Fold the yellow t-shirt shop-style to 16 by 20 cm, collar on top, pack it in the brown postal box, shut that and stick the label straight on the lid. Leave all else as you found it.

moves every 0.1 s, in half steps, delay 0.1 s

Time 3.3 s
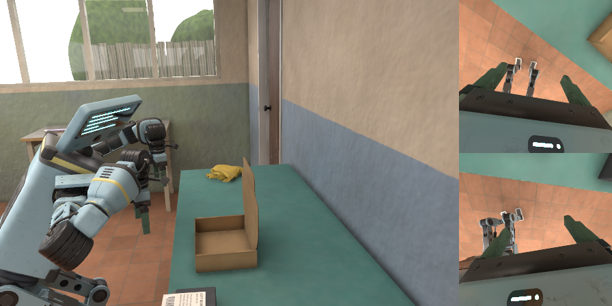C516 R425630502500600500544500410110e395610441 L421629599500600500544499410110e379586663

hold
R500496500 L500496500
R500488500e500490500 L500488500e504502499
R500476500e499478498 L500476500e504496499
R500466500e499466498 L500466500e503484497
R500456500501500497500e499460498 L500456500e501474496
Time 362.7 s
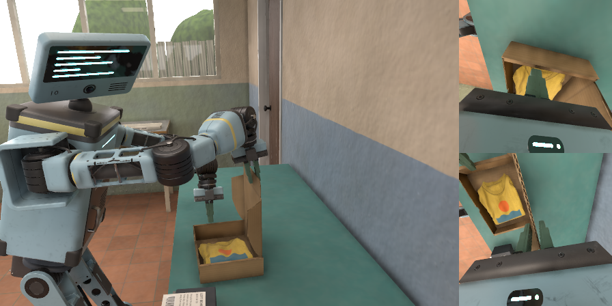C516 R517602521517598503597482518016e462564458 L476655555505594467598501518000e428598635

L500506500
L499506498
L499508498
L500508500
L500500500
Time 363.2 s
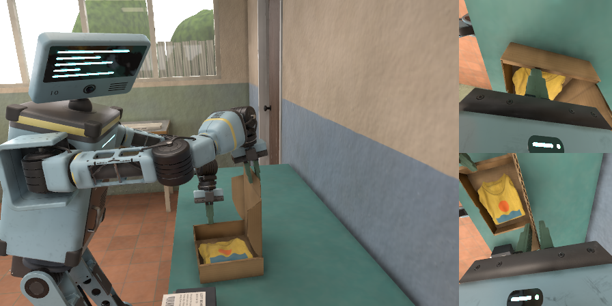C516 R517602521517598503597482518016e462564458 L476657554506594467598501518000e428599635

hold
L500500500
hold
hold
hold
R500500500500500500494
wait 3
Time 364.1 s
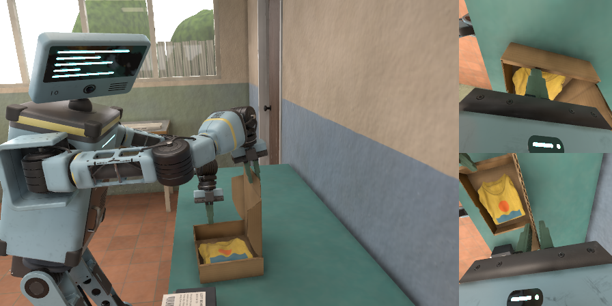C516 R517602521517598503597482518016e462564458 L476657554505594467598501518000e428599635

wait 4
L500502500
L499504498
L499508498
hold
L499508498500500500500
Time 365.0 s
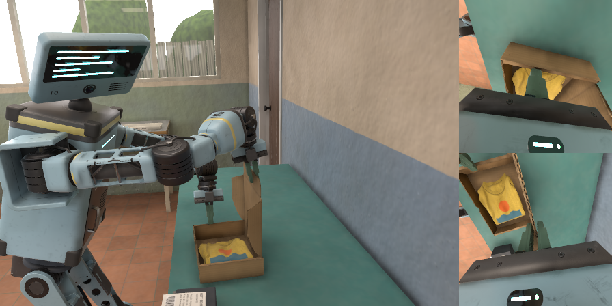C516 R517602521517598503597482518009e462564458 L476657554506594467598500518000e428599635

hold
L500506500
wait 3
R500500500501500497500
R500500500502500493500 L500504500
R499500498502500487500
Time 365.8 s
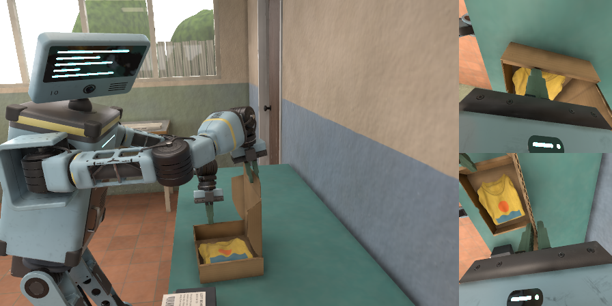C516 R517602521519598504597481518009e462564458 L476657554506594466598500518000e428599635

R497500499503500480500
R497500497504500475500
R497500497503500473500
R497502499503502473500
R497502499506502475500 L500506500
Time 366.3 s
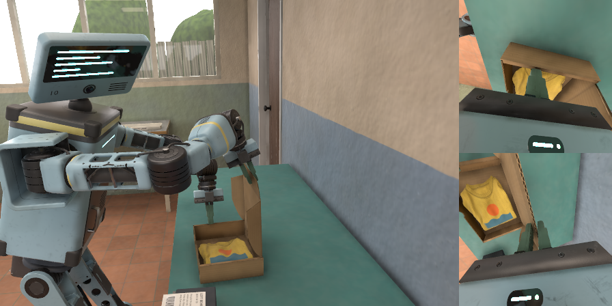C516 R516602521539592507590461517011e462565449 L476657554506594466598500518000e428599635

R497502499506500475500
R497504499503500473500
R499504498503500473500
R499506498504500475500
R499506498504500475500
